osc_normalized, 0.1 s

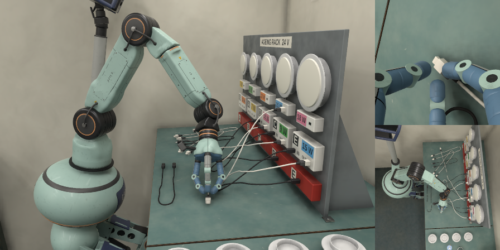R 344 -313 835, -11 -66 -74, 13 73 -67, 14, tips 0 -17 146, 13 7 146, -12 7 146. Base. Camera 247 -1053 1252, 6 96 -29, 100 -7 -4

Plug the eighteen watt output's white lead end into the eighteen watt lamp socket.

[-0.001, -0.007, -0.005, 0.000, 0.000, 0.000, 0.63, 0.000, 0.000, 0.000, 0.000, 0.000, 0.000, 0.000, 0.000, 0.000, 0.000, 0.000, 0.000]
